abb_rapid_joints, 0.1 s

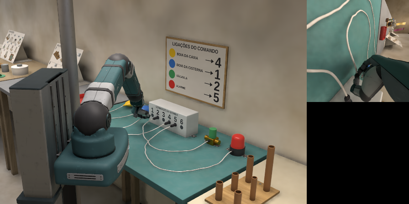R joints -86 67 65 2 -73, 140 763 45, 61 42 -68, -72 64 -25, 3, tips 18 33 106, 19 57 109, 6 45 63. Torso joints 653. Base. Camera 362 -1033 757, -10 94 -32, 99 10 0
MoveAbsJ [-86.1,66.8,65.3,1.6,-73.3], vmax, fine, tool0;
g_MoveTo 2.9;
Set_thumb [18.0,33.3,106.4];
Set_index [19.2,57.3,108.8];
Set_middle [6.3,45.2,62.5];
Set_torso [653.3];
Set_base [0.0,0.0,0.0];

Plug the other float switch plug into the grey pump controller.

MoveAbsJ [-85.6,68.3,62.3,3.1,-73.5], vmax, fine, tool0;
g_MoveTo 0.0;
Set_thumb [18.1,41.8,101.9];
Set_index [20.7,46.9,102.2];
Set_middle [6.3,44.9,62.7];
